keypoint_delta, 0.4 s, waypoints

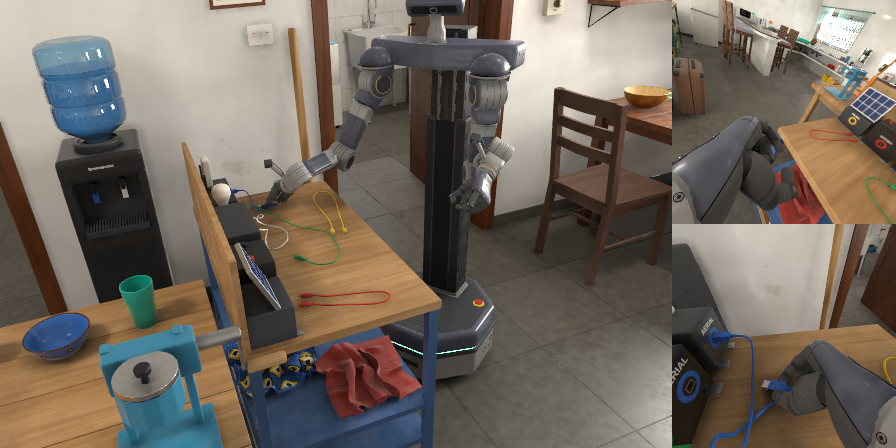R -293 798 1716, -62 79 2, 3 0 100, 2, tips 15 34 125, 15 59 126, 7 44 71, -10 40 63, -21 39 57. L 295 664 1343, -81 57 -13, -16 0 99, 12, tips 17 -28 107, 18 -67 107, 6 -43 74, -10 -40 66, -22 -40 59. Base. Camera 815, -3 46 89, 100 6 0

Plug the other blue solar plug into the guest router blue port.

R500500500500500505500500496t502522493i504478492m500500496r500500496l500501497 L500500500499500504500500495t500500500i500500500m500500500l500500499 B500500500
